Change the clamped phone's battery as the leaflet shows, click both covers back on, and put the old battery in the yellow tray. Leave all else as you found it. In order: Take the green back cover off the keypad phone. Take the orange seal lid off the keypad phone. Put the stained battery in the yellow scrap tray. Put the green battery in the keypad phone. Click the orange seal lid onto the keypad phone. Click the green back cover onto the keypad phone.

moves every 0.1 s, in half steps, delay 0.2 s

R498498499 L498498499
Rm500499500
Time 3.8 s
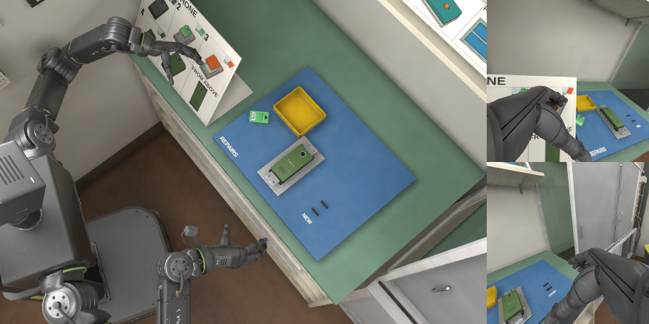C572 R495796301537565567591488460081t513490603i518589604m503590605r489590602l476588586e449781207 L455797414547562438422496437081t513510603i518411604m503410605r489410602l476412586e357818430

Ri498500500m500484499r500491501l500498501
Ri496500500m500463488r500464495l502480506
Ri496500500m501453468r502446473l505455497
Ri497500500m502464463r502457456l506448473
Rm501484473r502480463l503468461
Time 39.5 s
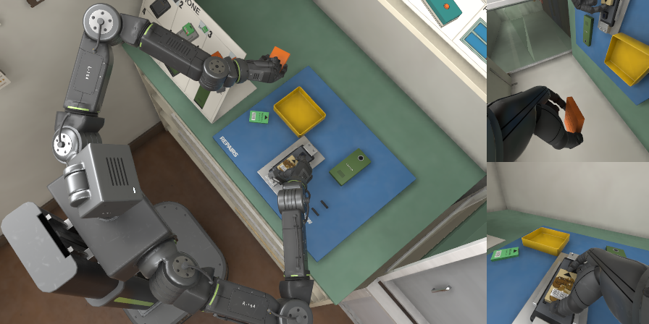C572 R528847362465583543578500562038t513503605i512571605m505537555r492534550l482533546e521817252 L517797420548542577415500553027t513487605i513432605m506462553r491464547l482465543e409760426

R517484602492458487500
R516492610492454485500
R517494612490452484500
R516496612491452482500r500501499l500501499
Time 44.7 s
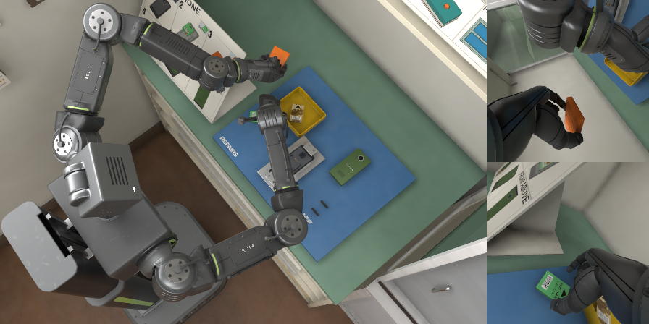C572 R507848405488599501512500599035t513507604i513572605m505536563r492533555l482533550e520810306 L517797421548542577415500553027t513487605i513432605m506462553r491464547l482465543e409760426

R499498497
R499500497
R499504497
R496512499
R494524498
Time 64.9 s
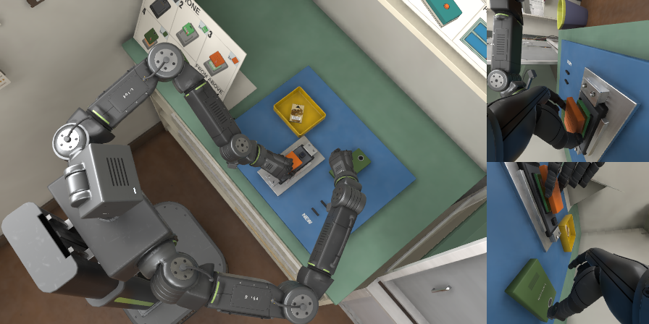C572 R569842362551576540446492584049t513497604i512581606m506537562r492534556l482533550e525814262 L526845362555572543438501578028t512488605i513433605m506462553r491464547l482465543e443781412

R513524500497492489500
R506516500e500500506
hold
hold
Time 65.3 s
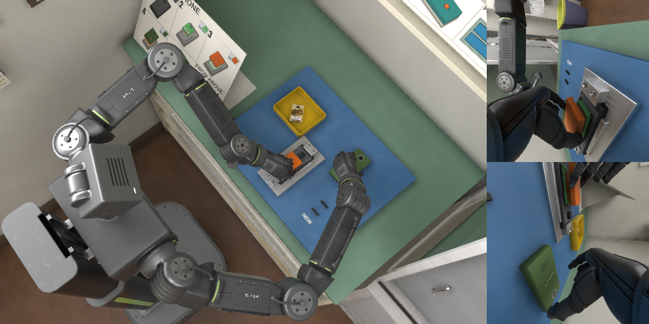C572 R574846362555571543439500579049t513497604i512581606m506537562r492534556l482533550e524815264 L526845362555572543438501578028t512488605i513433605m506462553r491464547l482465543e443781412

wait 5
R496496501
hold
hold
hold
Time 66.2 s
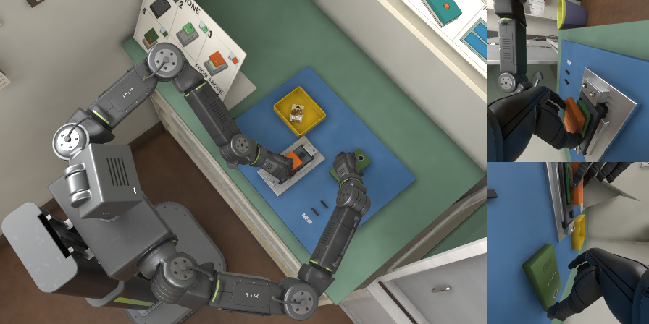C572 R574846362556571543439500579049t513497604i512581606m506537562r492534556l482533550e525815264 L526845362555572543438501578028t512488605i513433605m506462553r491464547l482465543e443781412

R497498501 L498506499
L498514499502498501500
L498520499
L498520499t501485498i501515498
Lt500495500i500505500
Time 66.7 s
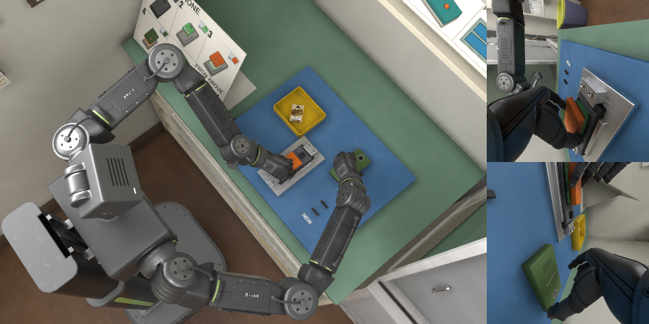C572 R574846362556571543439501579049t513497604i512581606m506537562r492534556l482533550e525815264 L526847362555572544437501578028t512488605i513433605m506462553r491464547l482465543e443782411

L496504499t500501500i500499500
Lt500501500i500499500
Lt500502500i500498500
Lt500502500i500498500
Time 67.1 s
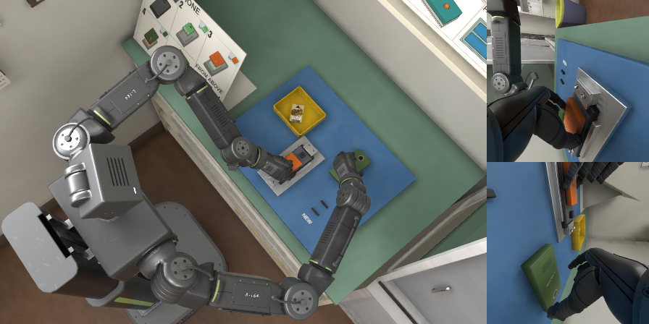C572 R574846362556571543439500579049t513497604i512581606m506537562r492534556l482533550e525815264 L526849362554571544437500578030t512489605i512431605m506462553r491464547l482465543e443784411

Lt500506500i500495500m500500501r500501501l500500501
Lm500501505l500500503
Lm500500505r500502505l500501503
L498494499t501502500m500500505r500501503l501502504
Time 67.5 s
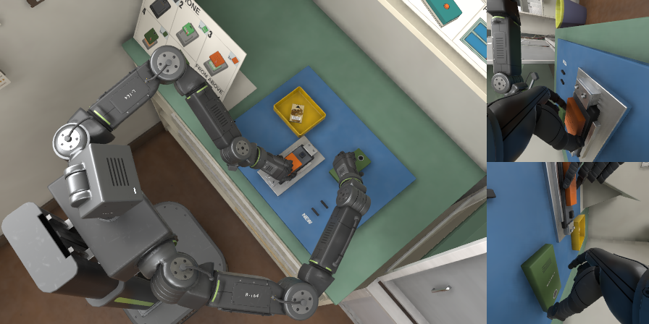C572 R574846362556571543439500579049t513497604i512581606m506537562r492534556l482533550e525815264 L526849362554571544437500578036t512493605i512427605m506462553r491464547l481465543e443784411

L498488499501502498500m500500505r500501506l500501503
L498480499t500496500i500506500m500501504r500500505l501501504
L497476501t500490500i500511500r500500504
L497480501500502500500i500512500
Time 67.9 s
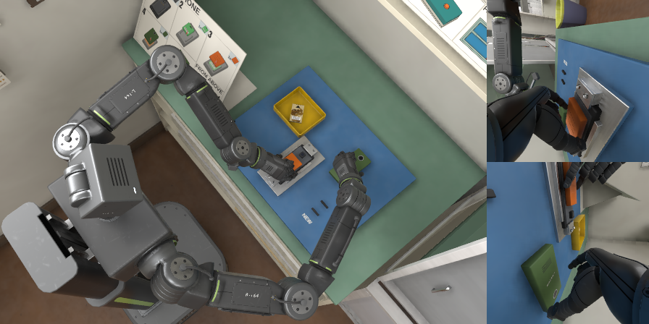C572 R574846362556571543439500579049t513497604i512581606m506537562r492534556l482533550e525815264 L526848361555571544437500578039t513496605i512426605m506463560r491466553l482467548e443783411

Lt500492500i500512500
L498496499t500491500i500505500
L498502499t500498500i500501500
L498504499t501496499i501507499r500500499l500500499
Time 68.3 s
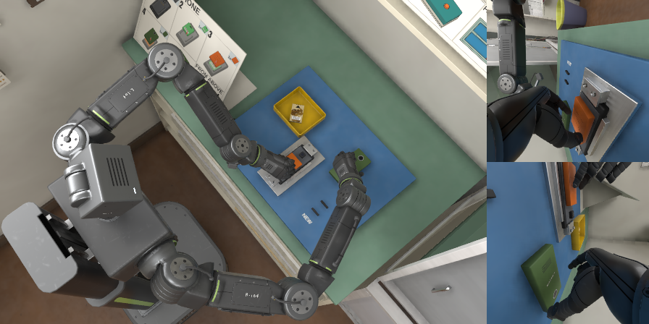C572 R574846362556571543439500579049t513497604i512581606m506537562r492534556l482533550e525815264 L526845361555571543438500579021t512486605i512440605m506464562r491466555l482467550e443781411

L497508501t500498500i500503500r500501500l501500500
L497510501t500495499i500504499r500501500l501500500
L497512501t501488498i501508498m500500499r500500499l500500499
L497514501t501498500i500501500m500500501r500499500l499500500
